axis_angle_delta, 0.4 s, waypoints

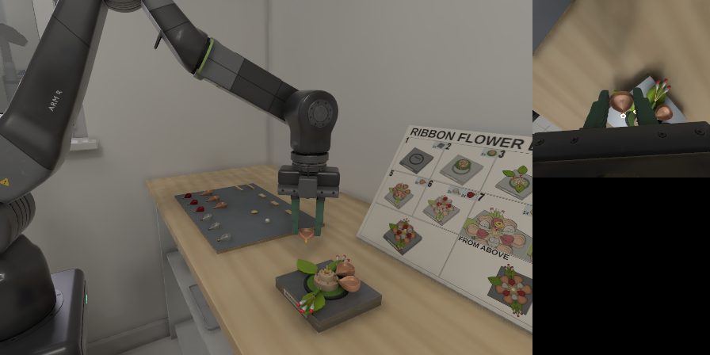R 578 -144 88, 0 1 -100, 79 -61 -1, 32. Base. Camera 247 -601 346, 45 85 -27, 88 -47 -1

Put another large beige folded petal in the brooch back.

position: 0.4 -5.1 -1.6; rotation: -0.09 -0.03 1.00 5.7; gripper: 2.9
base: 0.0 0.0 0.0
